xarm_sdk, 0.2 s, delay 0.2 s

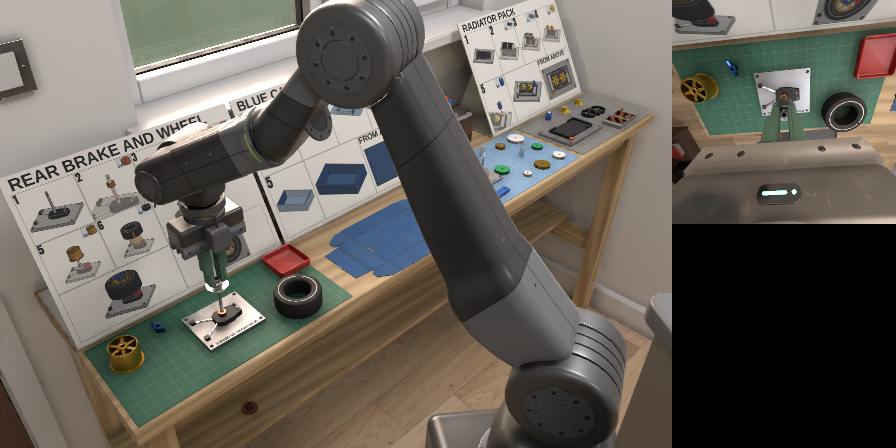R 402 434 104, 0 0 -100, 58 -81 0, 11. Camera -390 294 741, 82 -6 -57, -9 -100 -3
arm.set_servo_cartesian([402.3, 434.0, 103.7, -180.0, 0.0, 35.4])
arm.set_gripper_position(85)

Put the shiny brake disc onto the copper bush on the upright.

arm.set_servo_cartesian([401.1, 433.7, 96.8, -180.1, 0.0, 35.3])
arm.set_gripper_position(0)
